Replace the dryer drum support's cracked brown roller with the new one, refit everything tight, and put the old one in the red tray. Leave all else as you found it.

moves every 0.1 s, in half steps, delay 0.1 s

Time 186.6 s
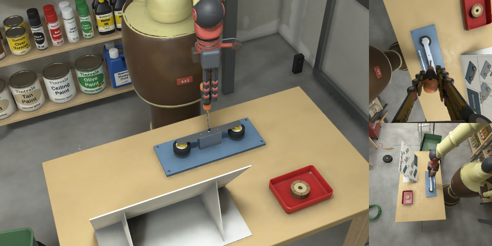C545 R506729519500600500505500400030e486580584

R500504502500620498500
R498504502500620498500
R498504502498614498500
R498504502498576498500
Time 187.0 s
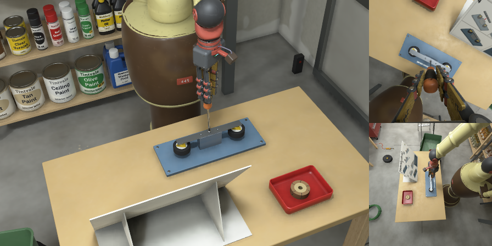C545 R507729519500600501430500429030e486580584

hold
hold
R498504502498502500500
hold
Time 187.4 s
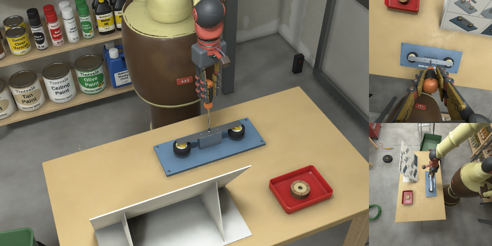C545 R507729519500600501416500446030e486580584

hold
hold
R496496502498488498500
R496488502498468498500
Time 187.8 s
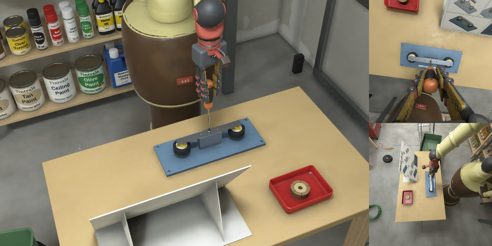C545 R507729519500600501416500446030e486580584

R496486502498434500500
R496488502498404500500
R496494502500386502500
R496496500500382500500
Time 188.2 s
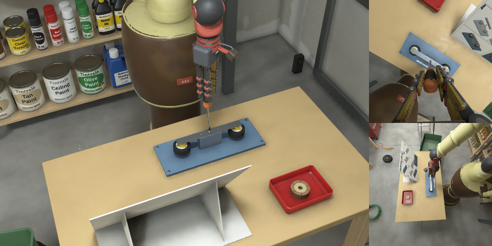C545 R506727520500600500453500412030e486579586

R496498500500380500500
R496498500500380500500
R496496500500382502500
R498496500500382502500
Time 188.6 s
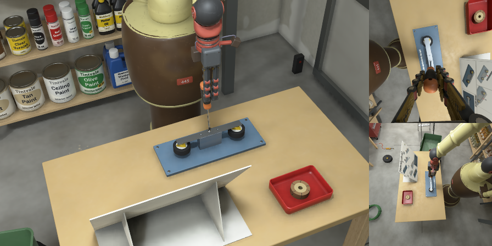C545 R506728519500600500534500406030e486579586

R498496500500380500500
R498496500500380500500
R498496500498382500500
R498498502498382502500
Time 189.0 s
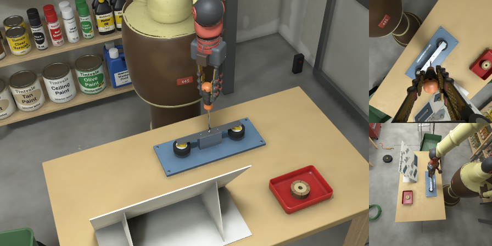C545 R506727519500600500593500462030e486579585

R498498502500380502500
R498496502500380502500
R498496500500382500500
R498496500500382500500
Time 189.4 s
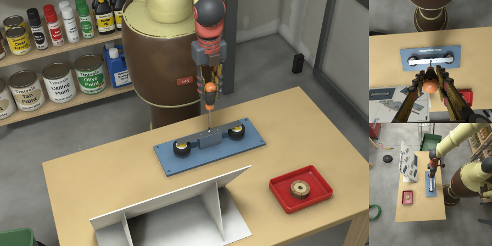C545 R507727519500600500590500543030e486579585

R498496502500382500500
R500496502498380500500
R500498504498380500500
R498498502498380502500
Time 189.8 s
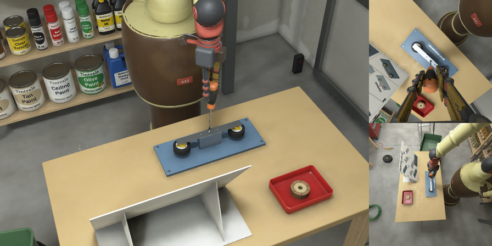C545 R507727519500600500528500596030e486579585

R498496502500382502500
R498498502500390500500
R498502502500428500500
R496508502
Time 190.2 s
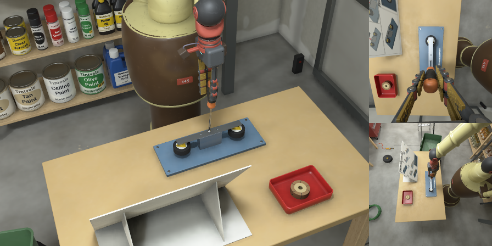C545 R507728519500600500452500588030e486579585

R498508502500508500500
R498506502500530500500
R496504502498566500500
R496504502498598498500
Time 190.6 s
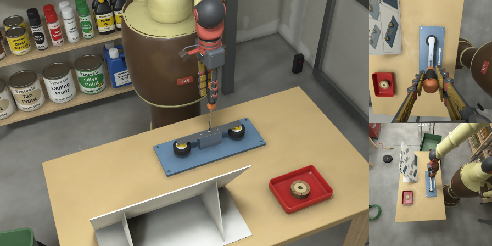C545 R507729519500600500460500591030e486580584

R496504500500616498500
R496504500500620498500
R496504500500622498500
R496504502500622498500
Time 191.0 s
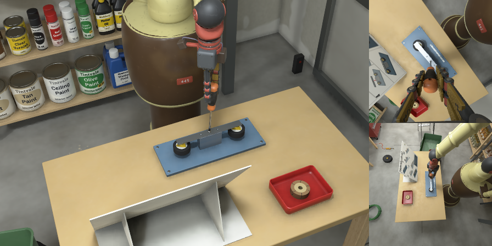C545 R507729519500600500537500593030e486580584

R496504502500620498500
R494504502498620498500
R496504504498622498500
R496504504500622498500
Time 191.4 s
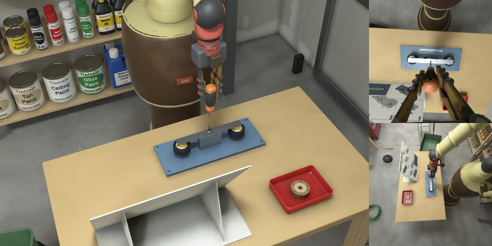C545 R507729519500600500594500535030e486580584

R496504504500620498500
R496504504500620498500
R496504504500622498500
R496504504500622498500
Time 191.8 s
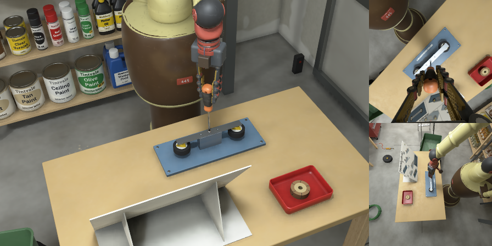C545 R506729519500600500589500454030e486580584

R498504504498620498500
R498504504498620498500
R498504504498622498500
R498504504500622498500
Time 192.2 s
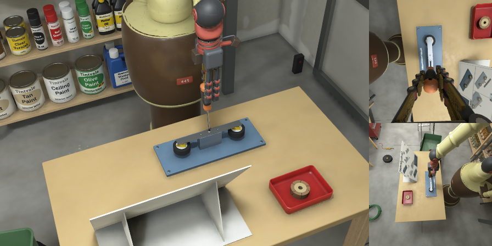C545 R506729519500600500526500403030e486579584

R498504502500620498500
R498504502498620498500
R498504504498622498500
R500504504498614498500
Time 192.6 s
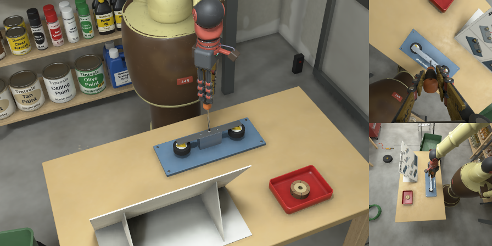C545 R506729519500600501446500416030e486579584

R498504502498574500500
R498504500498532500500
hold
hold
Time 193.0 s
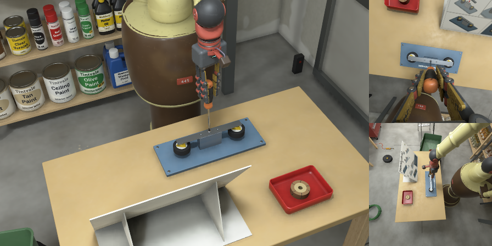C545 R507729519500600501415500447030e486579584

hold
R496496502498488500500
R496488502498468500500
R496486502498434500500
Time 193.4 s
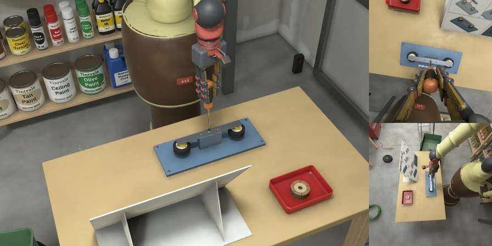C545 R507729519500600500418500442030e486579584

R496490502498402500500
R496496504500386500500
R496496500500382500500
R496496498500382500500
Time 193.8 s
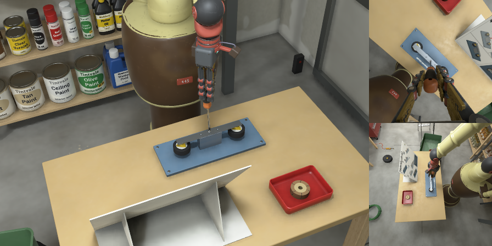C545 R506728520500600500472500404030e486579586

R496496500500380502500
R496496500500380502500
R498496500500382502500
R498496500500382500500
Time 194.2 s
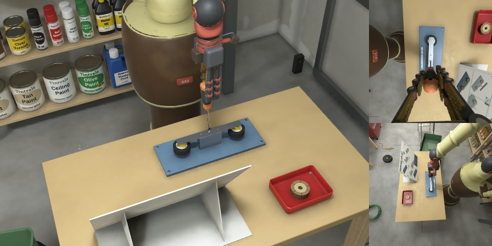C545 R506728519500600500553500415030e486579585

R498498502500382500500
R496498500500380500500
R498498500500380500500
R498496500498382500500
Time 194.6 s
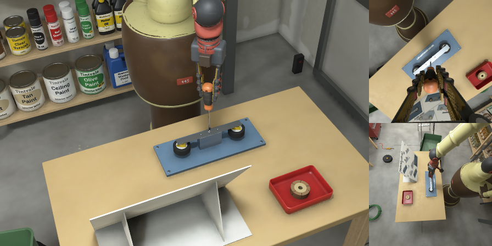C545 R506728519500600500598500482030e486579585

R498496502498382502500
R498496502498380502500
R500496502500380502500
R500496500500382500500
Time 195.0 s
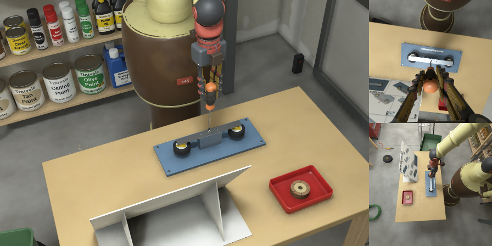C545 R507728519500600500579500561030e486579585

R498498502500382500500
R498498502500380500500
R498498504498380502500
R498496504498382502500
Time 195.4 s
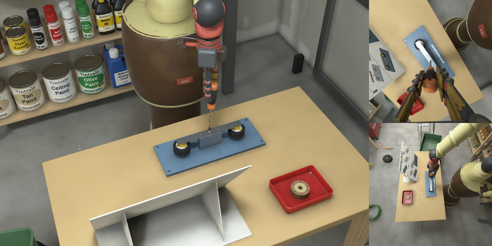C545 R507728519500600500508500600030e486579585

R498496504500390500500
R498502502500428500500
R498508500
R498510502500508500500
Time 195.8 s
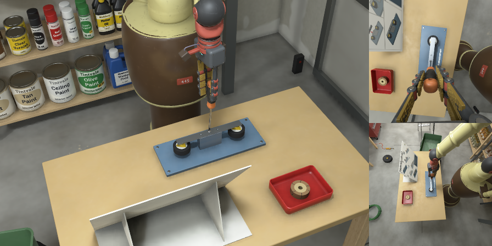C545 R507728519500600500448500585030e486579585

R496504500500530500500
R496504500500566498500
R496504502500598498500
R496504502500616498500
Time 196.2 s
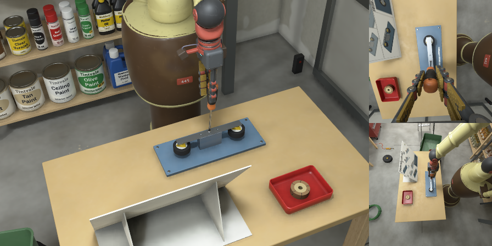C545 R507729519500600500476500597030e486579584

R496504502500620500500
R496504502500622498500
R496504502500622498500
R496504502500622498500
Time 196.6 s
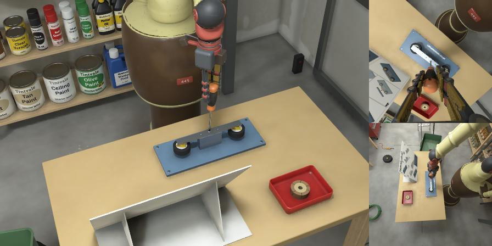C545 R507729519500600500555500583030e486580584

R496504502500620498500
R496504504500620498500
R496504504498622498500
R496504504498622498500
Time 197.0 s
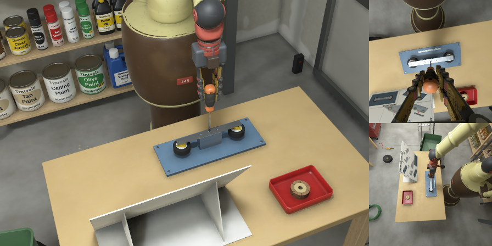C545 R507729519500600501599500515030e486580583

R496504504500622498500
R496504504500620498500
R496504504500620498500
R496504504498622498500
